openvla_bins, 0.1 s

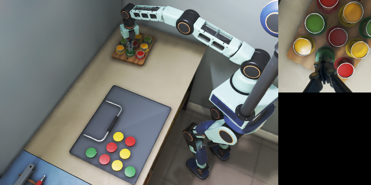R -56 -275 1678, 0 57 82, 91 -34 24, 0. Base. Camera 2072, 0 -57 -82

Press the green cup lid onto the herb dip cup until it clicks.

129 123 121 128 128 128 1 128 128 128
